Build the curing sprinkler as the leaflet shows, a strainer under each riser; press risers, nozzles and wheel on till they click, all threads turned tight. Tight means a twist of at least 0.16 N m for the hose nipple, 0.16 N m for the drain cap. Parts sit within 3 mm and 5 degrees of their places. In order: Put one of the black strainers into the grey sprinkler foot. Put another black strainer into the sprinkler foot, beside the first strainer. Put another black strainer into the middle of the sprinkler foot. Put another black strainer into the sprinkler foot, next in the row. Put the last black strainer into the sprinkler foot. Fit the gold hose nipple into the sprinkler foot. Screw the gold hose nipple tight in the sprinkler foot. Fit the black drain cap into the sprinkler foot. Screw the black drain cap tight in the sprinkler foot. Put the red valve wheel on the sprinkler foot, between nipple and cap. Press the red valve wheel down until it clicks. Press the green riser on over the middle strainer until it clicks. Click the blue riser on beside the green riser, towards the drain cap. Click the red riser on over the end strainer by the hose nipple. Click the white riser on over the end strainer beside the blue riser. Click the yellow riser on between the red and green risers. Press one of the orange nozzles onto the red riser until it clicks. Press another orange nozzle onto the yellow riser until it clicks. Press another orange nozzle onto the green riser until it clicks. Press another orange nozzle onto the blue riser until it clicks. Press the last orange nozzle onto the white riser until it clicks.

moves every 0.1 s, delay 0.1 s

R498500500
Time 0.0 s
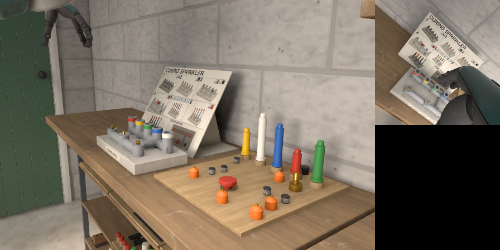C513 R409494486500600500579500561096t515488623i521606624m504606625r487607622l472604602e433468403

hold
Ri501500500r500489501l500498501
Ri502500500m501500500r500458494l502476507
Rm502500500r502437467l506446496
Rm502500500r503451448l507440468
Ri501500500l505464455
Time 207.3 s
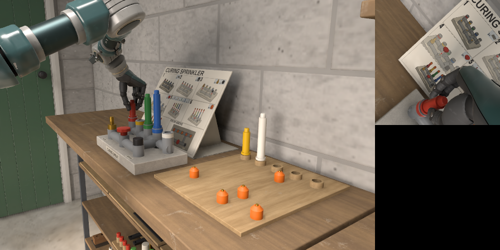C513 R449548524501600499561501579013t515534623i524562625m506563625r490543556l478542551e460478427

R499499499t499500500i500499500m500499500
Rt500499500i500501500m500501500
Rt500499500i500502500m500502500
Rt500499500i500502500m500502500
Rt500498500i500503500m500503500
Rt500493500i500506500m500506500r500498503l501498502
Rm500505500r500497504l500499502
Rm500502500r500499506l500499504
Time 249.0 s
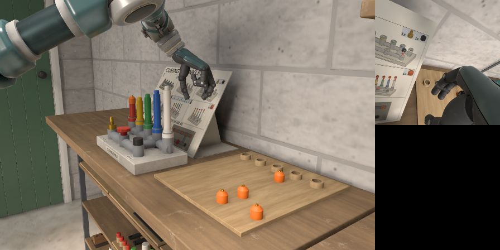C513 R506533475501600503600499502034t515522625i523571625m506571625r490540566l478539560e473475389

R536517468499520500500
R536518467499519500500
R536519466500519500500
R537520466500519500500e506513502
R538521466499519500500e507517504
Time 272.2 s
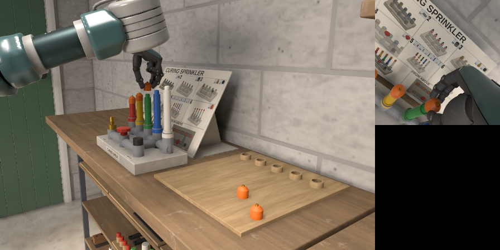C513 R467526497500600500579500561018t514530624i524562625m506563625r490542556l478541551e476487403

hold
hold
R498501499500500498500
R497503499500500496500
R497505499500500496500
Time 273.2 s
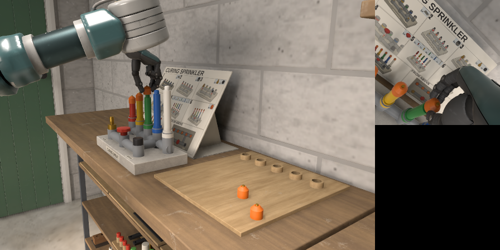C513 R466528497504600500579497561018t515529624i524562625m507562625r490543556l478541551e475487404

hold
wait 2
Rt500511497
hold
hold
Rt501514496i499493498m499493497
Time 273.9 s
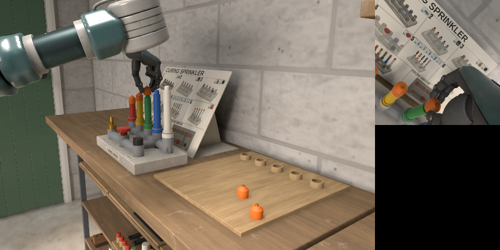C513 R466529497504600500579497561018t515529624i524562625m507562625r490543556l478541551e475487404

R499500499t502523493i498489497m499489495r500500501
R499502499t503527490i498487496m499487494
R499503499t503527490i498486496m499486494e502507500
R499506499i498486495r500500499
R499508499t502526490
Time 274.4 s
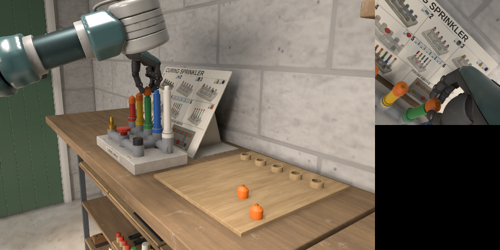C513 R466529497504600500579497561016t515530624i524561625m505561624r490543557l478541551e476488404

R499510499t502525491m500488495
R499512499t502524492i497488496
R499513499t502523492i498489496m501489495
R499514499t503522493
R499511499t503521493i498490497
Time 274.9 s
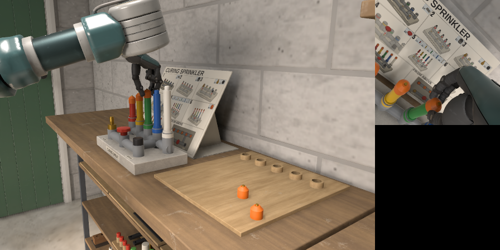C513 R466532497504600501579496561016t514530624i524561625m506562624r490543556l478541551e476489404

hold
R499505500t502522492i497489496
R499500499t501524491i498488496m499488495
R499499499t502525491m499487495
R498498499t502526490i498487495
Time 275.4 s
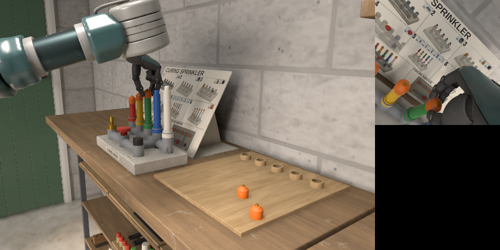C513 R466532497504600500579497561016t515530624i524561625m506562624r490543556l478541551e476489404

hold
Rt502525491i497488496
Rt501524492i497489496m500488495
Rt501522492
Rt501521493i497490496m500489496
R499499499t500511497i499495498m500494498
Rt500499500i501500500m500499500
Ri501500500m500501500
Rt500499500i500501500
Rt500499500i499502500m500502500
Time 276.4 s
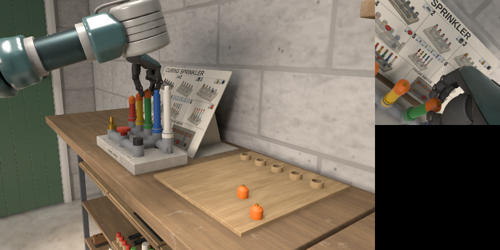C513 R466532497504600500580497561020t515528624i525562626m506563625r490543556l478541551e476489404

Rt500498500i499503500m500502500
Rt500493500i499508500m500508500r500499504l500499501
Rt500494500l501498505
Rt500497500m500504500r500497504l500499504
Rr500499505
Rr500499505l500500502
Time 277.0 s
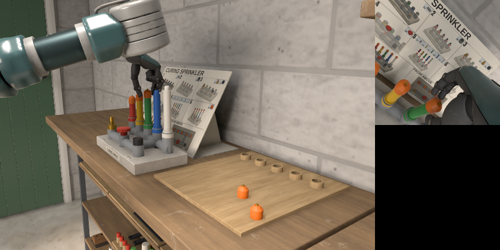C513 R466532497504600500579497561034t515522624i524571625m506571625r490542560l478540554e476489404

Rr500500504
R499496499l501500502
R499491499r500500501
R500480498l500500502
R501468498
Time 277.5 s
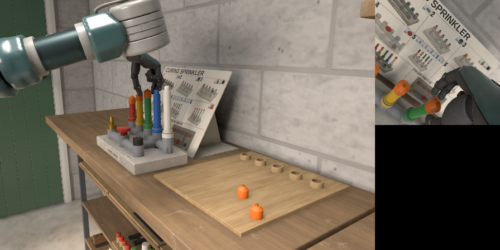C513 R466530497504600500579497561034t515522624i524571625m506571625r490540565l479540558e476489404

R509460493500502500500e498490496
R522460486500503500500
R535470477501505501500l501499501
R543486470501505501500
R544500465500506500500
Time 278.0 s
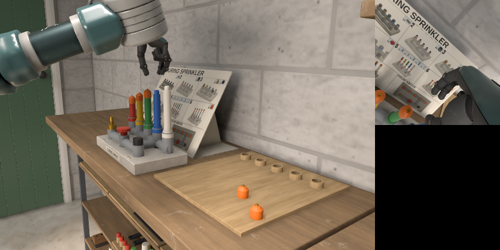C513 R474514492504600500582497558034t515522624i524571625m506571625r490540566l478539559e476484399

R543510463500507500500
R540515461500507500500
R538519460500507500500
R536521459500508500500
R534523459500509500500
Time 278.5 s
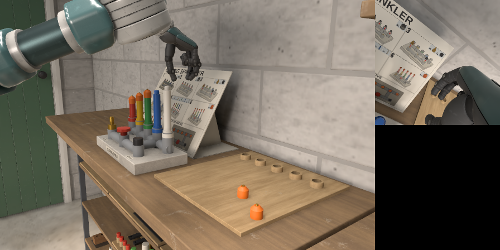C513 R496519474503600501588498548034t515522624i524571625m506571625r490540566l479539560e477483379

R531524459500509500500
R529526458500508501500e495503469
R527527457500508501500e495506470
R525528456500508500500e494506472
R523529456500508500500e493505474
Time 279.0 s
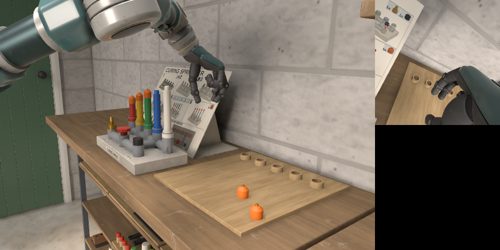C513 R513532454501600501594499535034t515522624i524571625m506571625r490540566l479539560e474483361

R521529456500508500500e493505475
R519530456499508501500e493506476
R516531455499507501500e493508477
R515533455500506500500e492509477
R512534456500506500500e492510478
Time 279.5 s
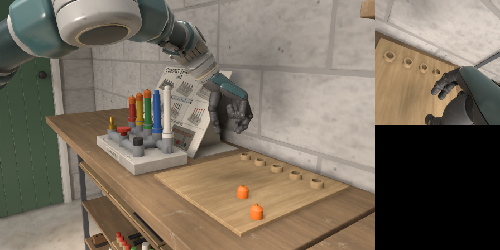C513 R524547431500600500598500522034t515522624i524571625m506571625r490540566l479539560e470486347

R509533459500505500500e493511482
R506532466500504500500e495513485
R503527475
R501520486499502500500
R500511495
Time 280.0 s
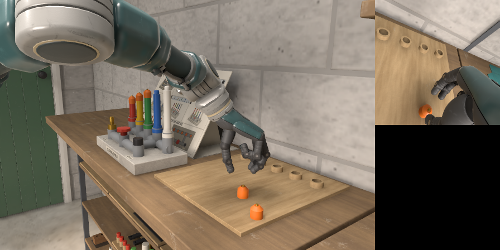C513 R529564412500600501599500514034t515522624i524571625m506571625r490540566l479539560e466491337

R499505500
hold
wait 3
R499499501
R499499502
R499499502
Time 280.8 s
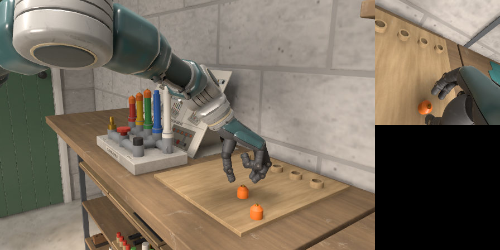C513 R529567411500600500599500513034t515522624i524571625m506571625r490540566l479539560e466492337

hold
hold
R499503501
R499507500
R499513500
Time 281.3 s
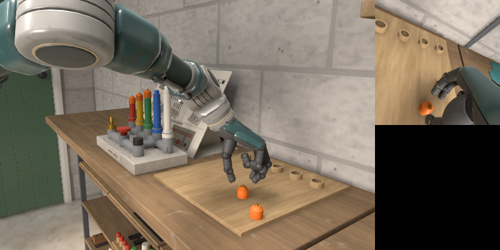C513 R530567411500600500599500513034t515522624i524571625m506571625r490540566l479539560e467492337

R499516500
R499515501
R498510501
R498505501
hold
